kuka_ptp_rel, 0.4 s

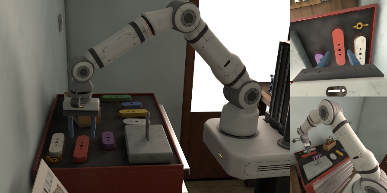R joints -11 38 82 0 59 -71, 668 115 1024, 1 0 -100, 99 -14 1, 58. Torso joints 540. Base. Camera 691 1250 1568, -19 -92 -34, -98 19 3

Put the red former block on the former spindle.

PTP_REL {A1 0.18, A2 1.55, A3 0.82, A4 -0.01, A5 -2.46, A6 -1.45}
